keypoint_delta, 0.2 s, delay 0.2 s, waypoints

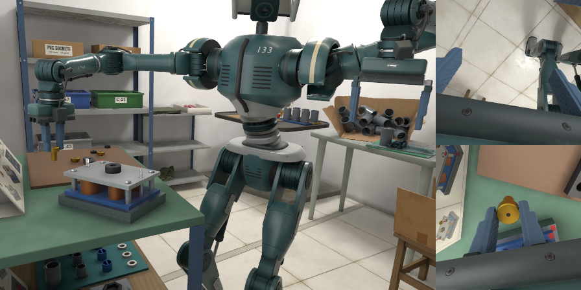R -452 237 906, -1 100 0, 51 1 86, 27. L 344 82 664, 0 100 0, -83 0 55, 110. Base. Camera 361, 1 22 97, 100 -5 0

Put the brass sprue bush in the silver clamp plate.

R576463463519501522490501477 L500500500 B500500500
